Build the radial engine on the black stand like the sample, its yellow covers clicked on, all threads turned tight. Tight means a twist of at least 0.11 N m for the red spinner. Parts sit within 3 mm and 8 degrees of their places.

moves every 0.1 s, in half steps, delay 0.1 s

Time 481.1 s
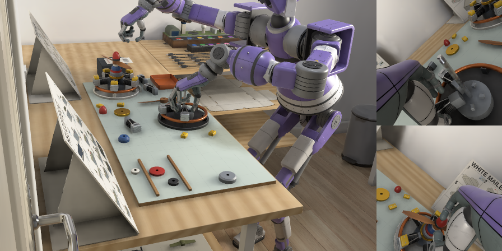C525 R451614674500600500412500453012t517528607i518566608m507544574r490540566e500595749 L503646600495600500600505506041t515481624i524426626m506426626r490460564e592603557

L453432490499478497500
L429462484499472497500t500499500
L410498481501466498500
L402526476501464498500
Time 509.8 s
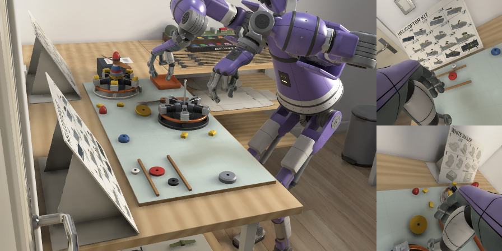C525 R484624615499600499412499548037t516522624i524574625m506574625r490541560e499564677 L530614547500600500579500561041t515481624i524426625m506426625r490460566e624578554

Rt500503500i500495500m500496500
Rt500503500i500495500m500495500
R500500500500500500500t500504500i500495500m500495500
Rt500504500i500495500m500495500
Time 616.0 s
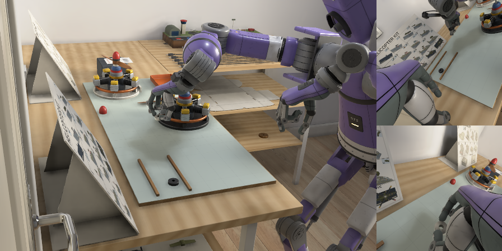C525 R484638560483597485432500573010t518529607i518563607m506544563r490543556e525592618 L569614497500600500598500480018t515475625i515430626m506456574r490460566e658575457

R540454620501486498500
R539458617501486498500
R541460621501488498500
R541466621501490498500
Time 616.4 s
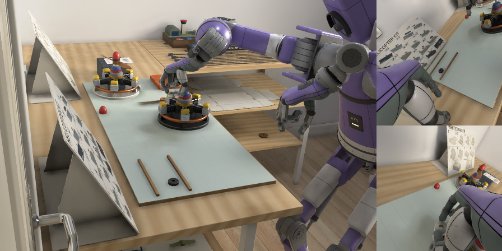C525 R493629584485597483425500566010t518529607i518563607m506544563r490543556e534592645 L569614497500600500598500480018t515475625i515430626m506456574r490460566e658575457

R539474617501490498500
R535484608501492498500
R529498589500494500500
R519512553e553528540 Le500500500
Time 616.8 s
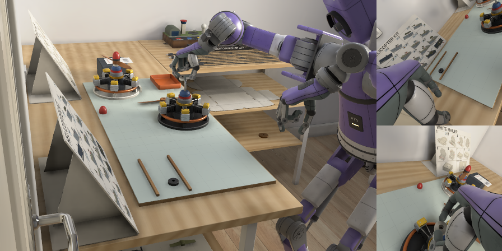C525 R501624608487598483421500561010t518529607i518563607m506544563r490543556e552597667 L569614498500600500598500480018t515475625i515430626m506456574r490460566e658575457

R509516525
R502510508t500504497i501492496m500501500
Rt499501498i500495497
Rt499500499i500496498
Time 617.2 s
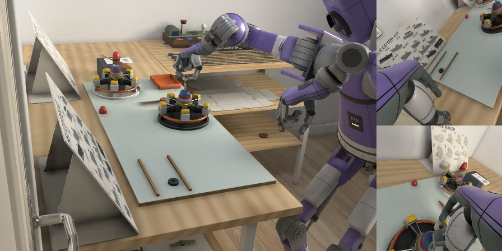C525 R503627613487597482420500560010t518529607i518563607m506545563r490543556e560601673 L569614497500600500598500480018t515475625i515430626m506456574r490460566e658575457

hold
R498500499499500502500
R498502499494500511500t500503498i501494498
R500502500493500517500
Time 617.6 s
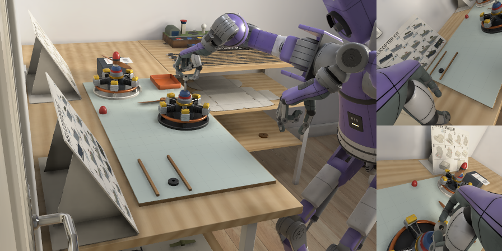C525 R503627613485597482420499560011t517528607i518563607m506545563r490543556e560601673 L569614497500600500598500480018t515475625i515430626m506456574r490460566e658575457

R500502500491500520500
R500504500491500516500
R500508500
R500512500t499503498i501493497
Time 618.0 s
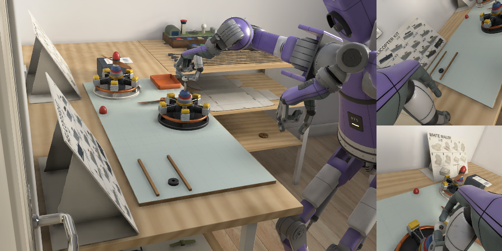C525 R502627613473593476421493560010t518529607i518563607m506545563r490543556e565603676 L569614497500600500598500480018t515475625i515430626m506456574r490460566e658575457

R500516500t499505498i502492497
R499510502
R499504502t499505497
Ri501492496
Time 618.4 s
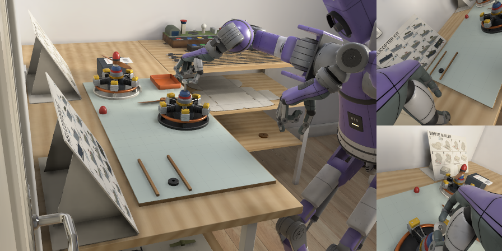C525 R502630613474593476421493560010t518528607i519562608m506545563r490543556e566603676 L569614497500600500598500480018t515475625i515430626m506456574r490460566e658575457

Rt499507496
Ri501491495
R500504500t499508496i501490495
R500512500t499509495i501489494
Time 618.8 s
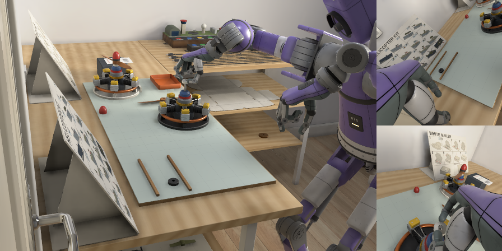C525 R502630613474593476421493560010t518528607i519562608m506545563r490543556e566603676 L569614497500600500598500480018t515475625i515430626m506456574r490460566e658575457

R500514500t499508496i501490495
Rt499509495
Ri502489495
Rt500506496i502492496
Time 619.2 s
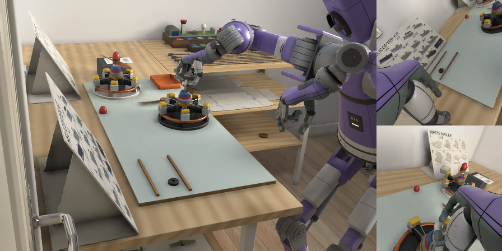C525 R502632613474593476421493560010t517529607i518562608m506545563r490543556e566603677 L569614497500600500598500480018t515475625i515430626m506456574r490460566e658575457

Rt499503498i501495498
R500510500
R500524500i501494497
R500532500
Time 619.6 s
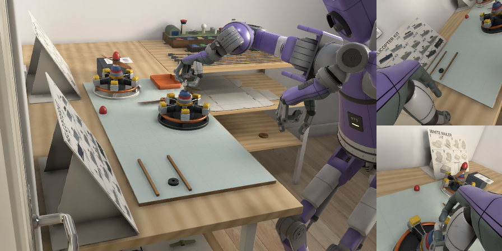C525 R502633613473593476421493560010t517529607i518562608m506545563r490543556e566603677 L569614497500600500598500480018t515475625i515430626m506456574r490460566e658575457

R500530500
R502520501
hold
hold
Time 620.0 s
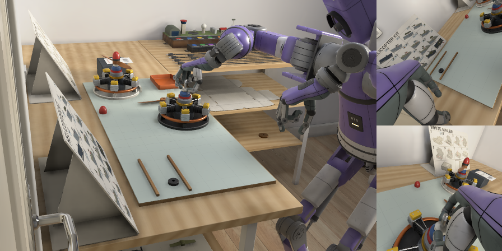C525 R502638613473593476421493560010t517529607i518562608m506545563r490543556e567603677 L569614497500600500598500480018t515475625i515430626m506456574r490460566e658575457

Rt500504497i501492496
Rt500505497
Rt500506497i501491496
Rt499507496i501490495
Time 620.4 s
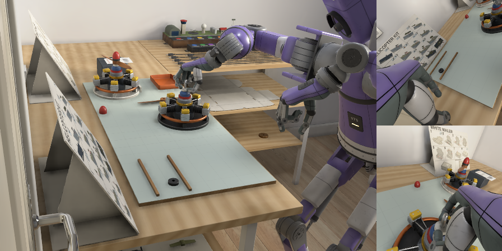C525 R502638613473593476421493560010t518529607i518563607m506545563r490543556e567603677 L569614497500600500598500480018t515475625i515430626m506456574r490460566e658575457

Rt499508496i502489495
hold
hold
Rt500505498i501493497
